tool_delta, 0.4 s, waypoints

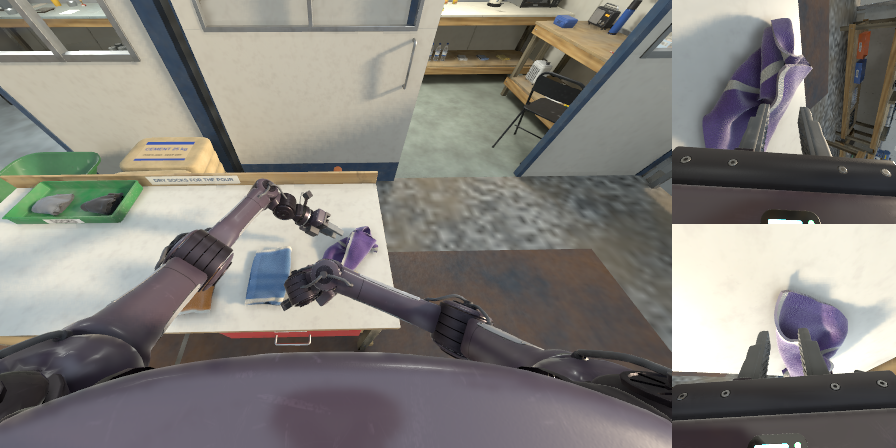R -27 702 269, 26 87 42, -63 -17 76, 30. L 2 666 432, 77 64 -6, 61 -76 -22, 31. Base. Head 0 54. Camera 1595, 0 81 58, 100 0 0

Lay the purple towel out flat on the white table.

R497495557500499501500 L505498577501500499500 B500500500
